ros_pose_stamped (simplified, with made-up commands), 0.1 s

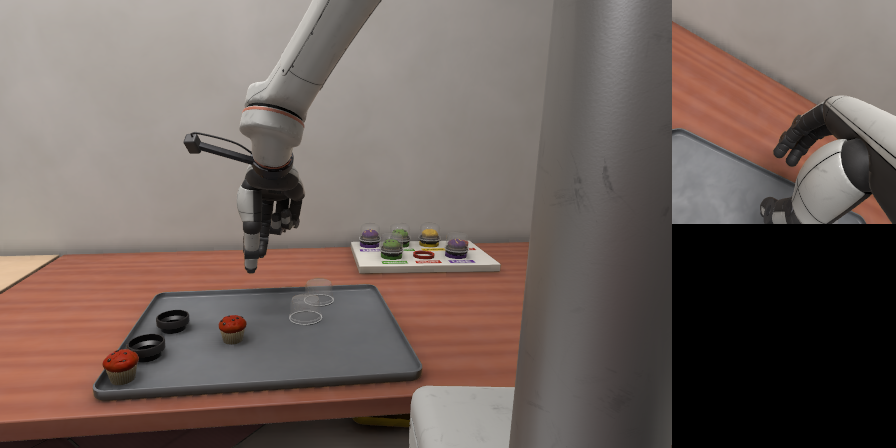R 586 419 904, 5 13 -99, 99 10 7, 55, tips 21 28 177, 34 104 178, 9 104 178, -14 57 94, -30 55 84. Base. Camera -215 249 1143, 97 2 -22, 3 -100 0
pose: {position: {x: 0.5856, y: 0.4186, z: 0.9036}, orientation: {x: -0.669, y: -0.740, z: -0.067, w: 0.024}}
gripper: {position: 0.0553}
thumb: {thumb_x: 0.0207, thumb_y: 0.0278, thumb_z: 0.1768}
index: {index_x: 0.0337, index_y: 0.1044, index_z: 0.1781}
middle: {middle_x: 0.0090, middle_y: 0.1043, middle_z: 0.1780}
ring: {ring_x: -0.0138, ring_y: 0.0573, ring_z: 0.0939}
little: {little_x: -0.0300, little_y: 0.0553, little_z: 0.0844}
base: {forward: 0.0000, left: 0.0000, turn_left: 0.000}

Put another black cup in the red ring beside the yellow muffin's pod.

pose: {position: {x: 0.5484, y: 0.4585, z: 0.8994}, orientation: {x: -0.656, y: -0.751, z: -0.067, w: 0.029}}
gripper: {position: 0.0557}
thumb: {thumb_x: 0.0208, thumb_y: 0.0279, thumb_z: 0.1768}
ring: {ring_x: -0.0140, ring_y: 0.0581, ring_z: 0.0933}
little: {little_x: -0.0297, little_y: 0.0554, little_z: 0.0842}
base: {forward: 0.0000, left: 0.0001, turn_left: 0.000}
